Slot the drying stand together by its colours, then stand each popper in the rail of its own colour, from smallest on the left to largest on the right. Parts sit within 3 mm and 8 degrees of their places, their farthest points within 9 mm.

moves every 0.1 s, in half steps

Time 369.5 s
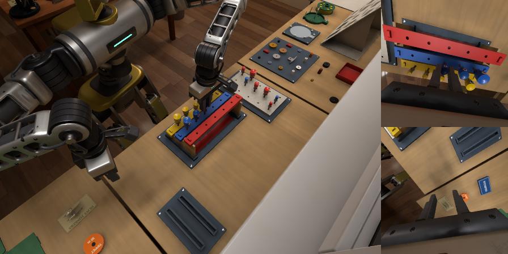C556 R449627303500600500548500412040e381592290 L511648371500600500430500428017e537577436

hold
hold
hold
L500500500500500500510
L500500500500500500504
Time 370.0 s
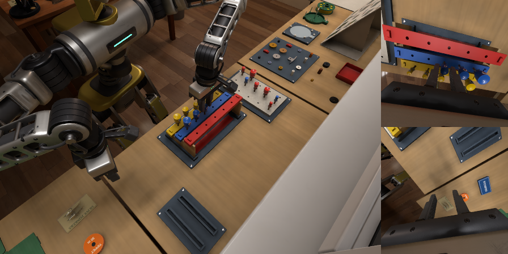C556 R449627303500600500548500412040e381592290 L511648371500600500430500428027e537577436

hold
hold
hold
hold
hold
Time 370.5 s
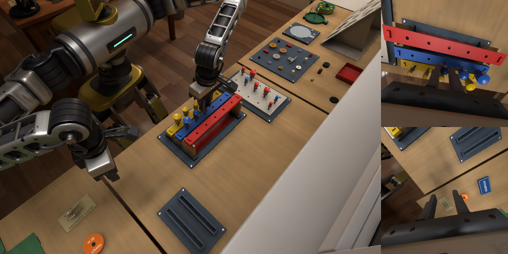C556 R449627303500600500548500412040e381592290 L511648371500600500430500428021e537577436

hold
L500480500500500500506
L502460502
L511456512
L524466527500500500497e500482539
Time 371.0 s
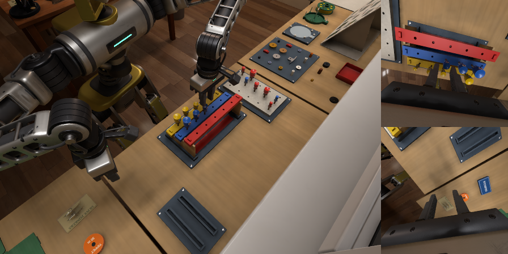C556 R449627303500600500548500412040e381592290 L512641372500600499430500428025e536574439

L546486551
L564504570
L572516578
L572522578
L570526579e494522587
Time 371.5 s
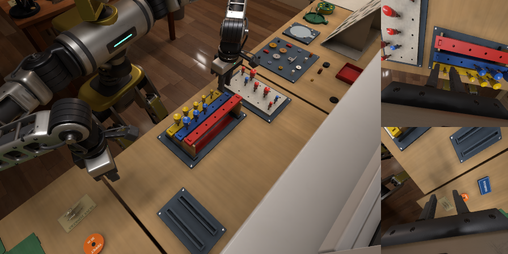C556 R449627303500600500548500412040e381592290 L528642390500600499430499428024e538578461

L572526578
L570526577
L569528575
L569528573
L564528570
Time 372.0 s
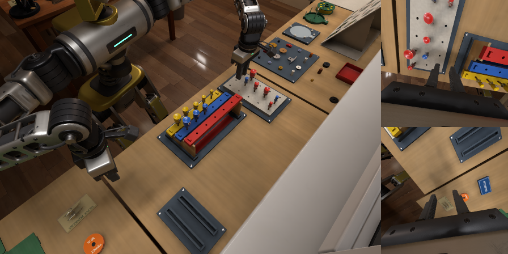C556 R449627303500600500548500412040e381592290 L549651413500600499430499428024e534586482

L557530563e484518538
L548534553e486512530
L529536531
L510534510
L502520500
